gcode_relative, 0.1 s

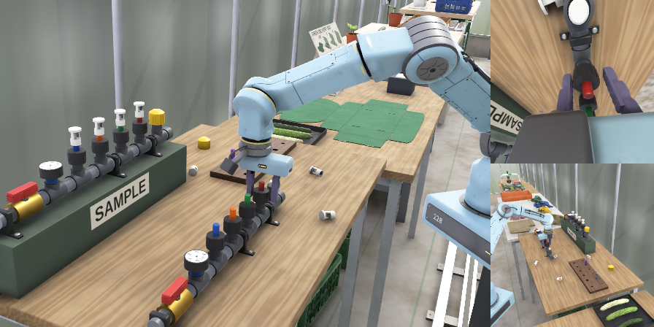R 662 -86 85, 0 0 -100, -73 68 0, 42. Base. Camera 1078 882 571, -35 -86 -37, -93 36 5

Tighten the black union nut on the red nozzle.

G91 G1 X1.4 Y3.8 Z-0.1 A0.0 B0.0 C11.9 S42.8
